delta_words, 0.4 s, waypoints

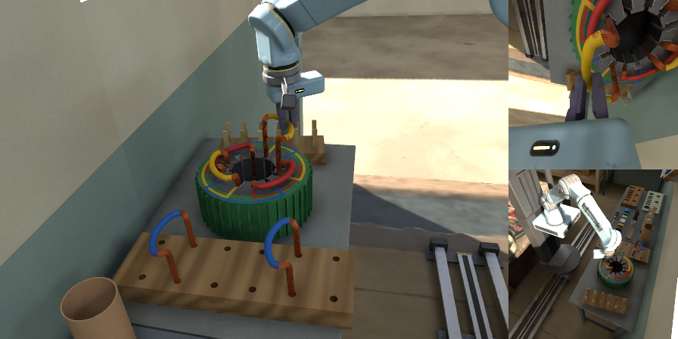R 33 371 732, 4 100 1, -96 4 -28, 10. Base. Camera 561, -4 55 84, 100 8 0

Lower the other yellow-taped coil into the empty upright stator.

R down 5 tipaway 0 close 10 B500500500
